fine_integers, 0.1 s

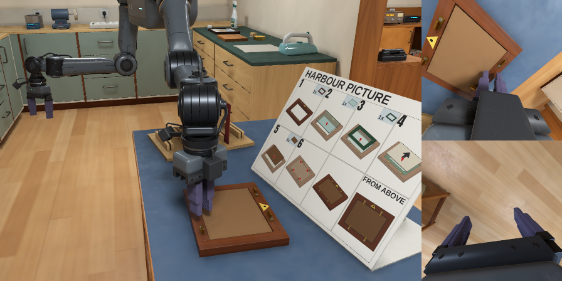R 461 -269 790, 7 9 -99, 57 -82 -3, 94. L 227 842 906, 0 0 -100, 97 24 0, 16. Base. Camera 495 1423 1319, -41 -82 -39, -89 45 0
46084,-26868,78999,-29357,-9120,-1379,9400,22663,84163,90617,-19311,-24741,41,1613,0,0,0

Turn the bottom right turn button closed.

46080,-26870,79022,-29360,-9119,-1375,9400,23531,86457,90537,-23347,-20967,50,1613,-1,-5,0
